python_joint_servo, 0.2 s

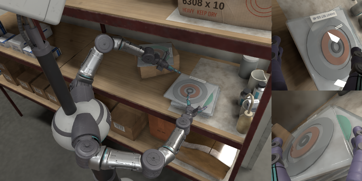R joints 77 26 96 71 -13 -1 34, 535 -8 1215, 69 72 -8, 57 -61 -54, 83, tips 0 -50 96, 8 49 97, -8 49 97. L joints 142 21 14 90 -32 -9 126, 501 192 1256, 74 -19 -65, 13 -90 42, 83, tips 0 50 96, 8 -49 97, -8 -49 97. Torso joints 518. Camera 172 -671 2033, 9 71 -70, 97 -23 -11
right.servo_j([1.335, 0.457, 1.669, 1.236, -0.224, -0.026, 0.601])
right.gripper.move(0.083)
right.move_thumb(0.000, -0.050, 0.096)
right.move_index(0.008, 0.049, 0.097)
right.move_middle(-0.008, 0.049, 0.097)
left.servo_j([2.485, 0.372, 0.242, 1.569, -0.558, -0.154, 2.191])
left.gripper.move(0.083)
left.move_thumb(0.000, 0.050, 0.096)
left.move_index(0.008, -0.049, 0.097)
left.move_middle(-0.008, -0.049, 0.097)
torso.move(0.518)

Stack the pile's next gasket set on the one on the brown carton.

right.servo_j([1.348, 0.479, 1.622, 1.418, -0.203, 0.230, 0.610])
left.move_index(0.008, -0.048, 0.097)
